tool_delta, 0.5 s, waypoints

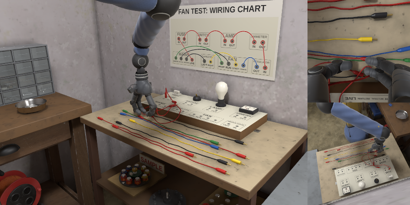R -63 472 1220, 3 100 -2, -64 3 76, 30, tips 0 -27 159, 15 25 161, -15 26 160. Base. Camera 496, -1 32 95, 100 4 0

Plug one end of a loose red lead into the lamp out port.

R502500518500500499501i500501500m500500500 B500500500
